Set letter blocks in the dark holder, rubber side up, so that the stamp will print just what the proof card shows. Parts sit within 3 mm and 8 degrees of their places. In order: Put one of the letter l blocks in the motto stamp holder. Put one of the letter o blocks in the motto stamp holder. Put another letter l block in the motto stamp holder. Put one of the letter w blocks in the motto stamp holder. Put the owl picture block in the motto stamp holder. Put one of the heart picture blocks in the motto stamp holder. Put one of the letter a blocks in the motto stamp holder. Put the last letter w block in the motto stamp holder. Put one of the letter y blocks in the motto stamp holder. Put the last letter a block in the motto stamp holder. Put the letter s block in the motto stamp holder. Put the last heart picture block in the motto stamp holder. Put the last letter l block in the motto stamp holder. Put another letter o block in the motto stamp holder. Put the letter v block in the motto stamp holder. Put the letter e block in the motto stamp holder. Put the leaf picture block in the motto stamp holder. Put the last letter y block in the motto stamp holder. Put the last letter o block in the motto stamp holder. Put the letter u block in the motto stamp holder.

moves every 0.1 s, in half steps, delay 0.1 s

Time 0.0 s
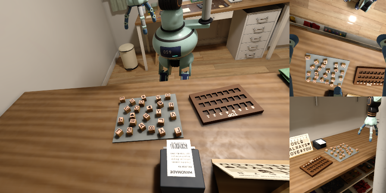C543 R485559433499600500595501468142t500418647i571541647m429541647e526462502

hold
R498502490
R498506475504502502500
R495514449508504502500
R492522423510504502500
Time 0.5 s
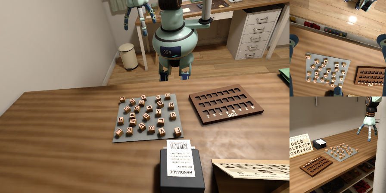C543 R485560427499600503594502466142t500418647i571541647m429541647e523463495

R488528406510504502500
R489530400512506503500
R490530398512506503500
R489530396512506503500
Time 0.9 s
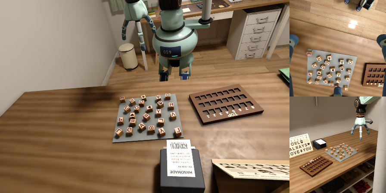C543 R482566406497599513593508463142t500418647i571541647m429541647e515472473

R488528397512506503500
R488530397512506503500
R489530400511506505500
R490528403509504504500
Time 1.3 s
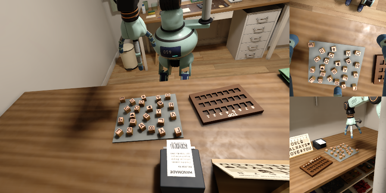C543 R480572386496598522591513460142t500418647i571541647m429541647e510484455

R490520422507504503500
R493514448505502503500
R497506474
R500502491
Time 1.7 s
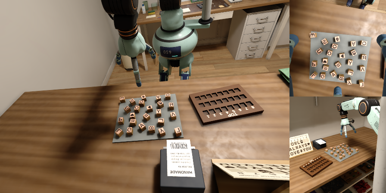C543 R478576372494596528589517459142t500418647i571541647m429541647e507504438

hold
hold
Rt500501500i499499500m501499500
Rt500503500i495497501m505497501
Rt500521506i480488506m520488506
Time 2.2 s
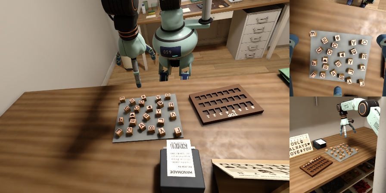C543 R478576371494596527589517459142t500419647i570540647m430540647e507506437

Rt500530507i480488505m520488505
Rt500530506i480488504m521488504
Rt500534500i479488501m521488501
Rt500537494i481489500m519489500
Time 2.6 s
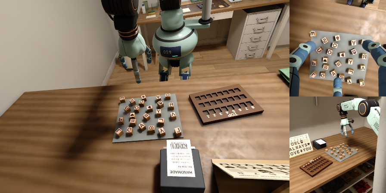C543 R478576371494596527589517459083t500455654i545526652m455526652e507505437

Rt500537489i484491498m515491498
Rt500534484i489494497m511494497
Rt500531480i492496497m508496497
Rt500527476i493496497m507496497
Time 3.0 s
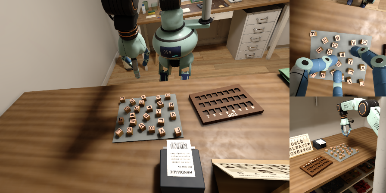C543 R478576371494596527589517459028t500501637i528516650m472516650e507505437

Rt500522477i495497497m505497497
Rt500517480
R501502498500502500500t500511482
R505508494497514505500
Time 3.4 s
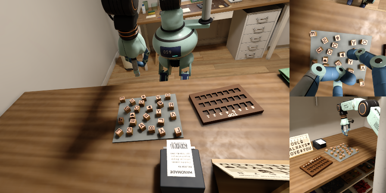C543 R478576371494596527589517458037t500526610i523513647m477513647e507506437

R514516484493528510500t500502494
R526528472488548516500t500500496
R536538461484566521500t500499496
R541544455480578524500t500499496
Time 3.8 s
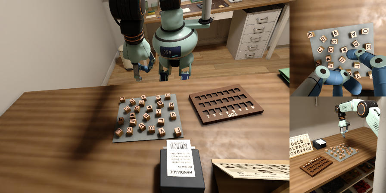C543 R482581367492597523572522434038t500528603i523513647m477513647e509506436

R542546453478582523500
R541548455476582519500
R542548453474584519500
R542546453473586516500
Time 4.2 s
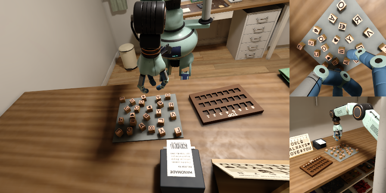C543 R492592355486598511508513401038t500527600i523513647m477513647e516512431

R543548454472584513500t500501501
R542548453471584511500
R542548453469584510500t500501502
R543546454468582507500
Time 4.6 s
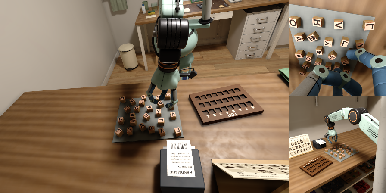C543 R501603344480598501447490416039t500528601i523513647m477513647e521519427

R542546453467584505500
R539546454469580501500t500500501
R536544460470574499500
R530532470476554500500
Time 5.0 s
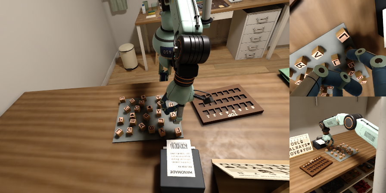C543 R510613334476597491410475465039t500528602i523513647m477513647e527529423

R517518482485534500500
R509508491492516498500
hold
R498500499
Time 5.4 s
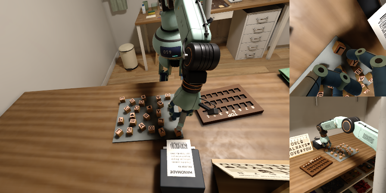C543 R512616331475596488406473481039t500528603i523513647m477513647e529532422

hold
hold
hold
R501514494500502500500
R501528489500504500500
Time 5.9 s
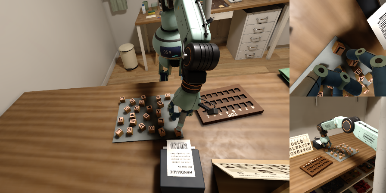C543 R512616331475596488406473481039t500528602i523513647m477513647e529533422

R502536490
R501536494
R501532498
R500524500
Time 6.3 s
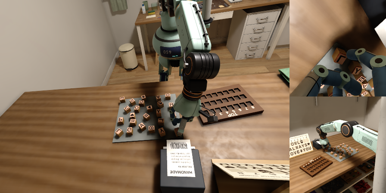C543 R512624329475596488405473483039t500528603i523513647m477513647e529541420

R500512500
R500504500
hold
hold
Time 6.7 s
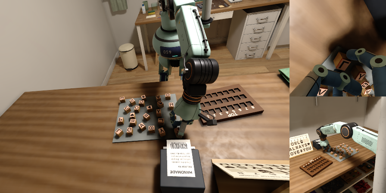C543 R512626329475596488405473483039t500528602i523513647m477513647e529542420

Ri493496500m507496500
hold
hold
hold
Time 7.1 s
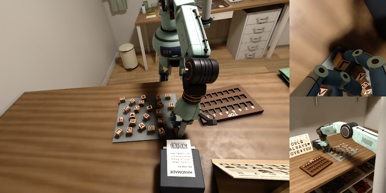C543 R512626329475596488405473483032t500528602i519510647m481511647e529542420

Ri495498499m505498499
Ri493498498m507498498
Ri491498497m508497497
Ri490498496m509497496
Ri489498495m510497495
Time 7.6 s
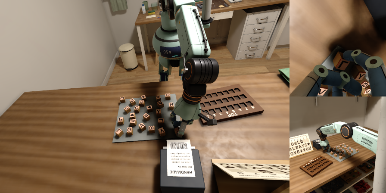C543 R512626329475596488405473483030t500528603i518509647m482509647e529542420

Ri488498494m512498494
hold
hold
R500482500
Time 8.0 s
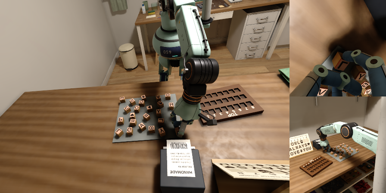C543 R512626329475596488405473483029t500528602i517509646m482508646e529542420

R502464501502496501500
R511458510509472500500
R523460517517444497500
R530468525520426494500
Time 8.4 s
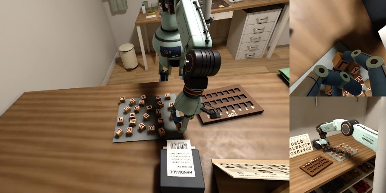C543 R515618331478597489411475461029t500528602i517509646m482508646e529534422

R535478529522416495500
R538484531521412492500
R538486531518412489500
R538486531516412490500
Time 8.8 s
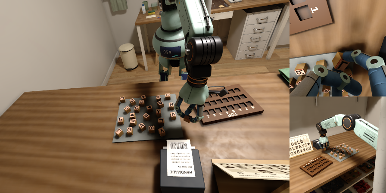C543 R523614338489599493453489412029t500528603i517509646m482508646e530524424

R538484531512410488500
R538486531510410487500
R538486531509410486500
R538486531505408485500
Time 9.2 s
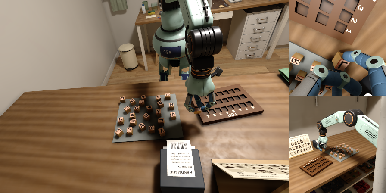C543 R532611345501600498520498402029t500528602i517509646m482508646e530517427

R538488531501410483500
R538488531499410482500
R538486531497410483500
R538488533493410481500
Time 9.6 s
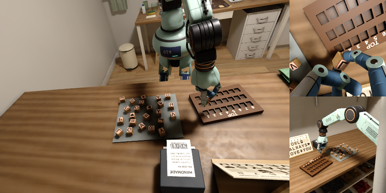C543 R541608352513599503577491437029t500528603i517509646m482508646e531512430

R538490531491412481500
R537492530490414480500
R536494528488422479500
R524504520490444484500
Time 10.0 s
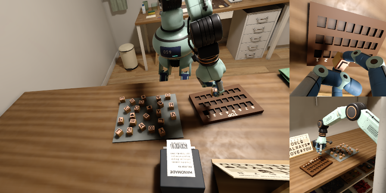C543 R550606358525597507597475495029t500528602i517509646m482508646e531507432

R513510510495468491500
R505508504497486497500
hold
hold
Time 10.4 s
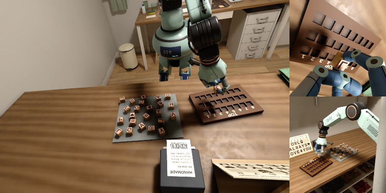C543 R552607360528596508595472511029t500528603i517509646m482508646e531508432

R498508499
R498520499
R496534500501498498500
R494542499
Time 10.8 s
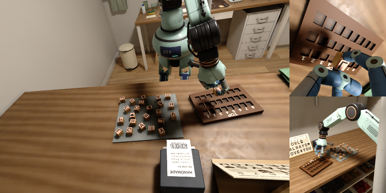C543 R551612360528596509595471511029t500528602i517509646m482508646e531510431

R494536499498498499500
R496524500
R497510501
hold
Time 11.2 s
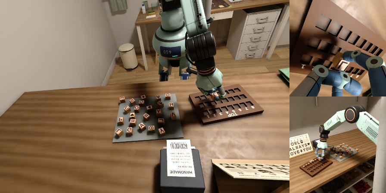C543 R550617360528596508595471512029t500528603i517509646m482508646e530513429

hold
R500510500501500503500
R501520498500500504500
R501520498
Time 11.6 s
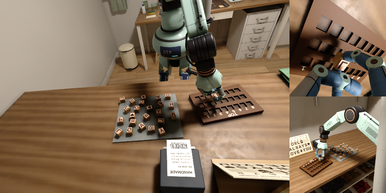C543 R550619360527596508595472512029t500528602i517509646m482508646e530513429

R500516500
R499514502
R500516500
R498514499
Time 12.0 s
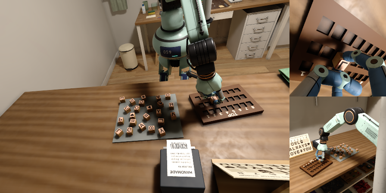C543 R550622360527596508595473512029t500528602i517509646m482508646e531515428

R498512499
R500508500
hold
hold
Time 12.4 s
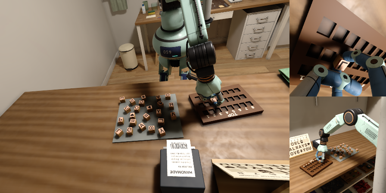C543 R550625360527596508595473512029t500528603i517509646m482508646e531517427

hold
Ri510506500m492504500
Ri508505498m490506499
Ri508505498
Ri505503500m495503500
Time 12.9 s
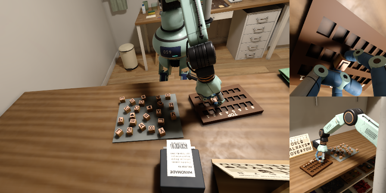C543 R550625360527596508595473512039t500528602i523513645m476512645e531517427

Ri501500502m501500501
Ri498499502m503499501
Rm504499501
hold
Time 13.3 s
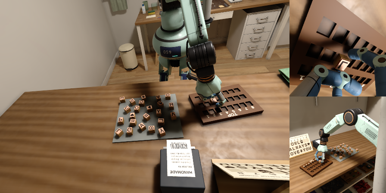C543 R550625360527596508595473512042t500528603i526514646m474513646e531517427

hold
Rm501500500
hold
hold
R500482500
